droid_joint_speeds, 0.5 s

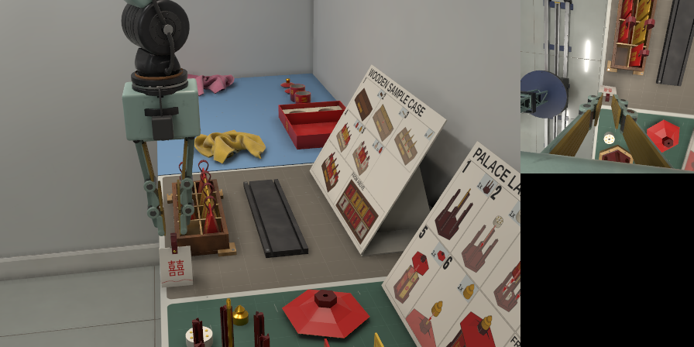R joints -21 44 122 0 14 -67, 627 234 127, 0 0 -100, 100 -2 0, 24. Torso joints 225. Camera 644 -803 651, 12 91 -40, 99 -15 -3

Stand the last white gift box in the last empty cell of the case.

[0.00, 0.08, -0.01, 0.00, -0.07, 0.00, 0.86, 0.000]
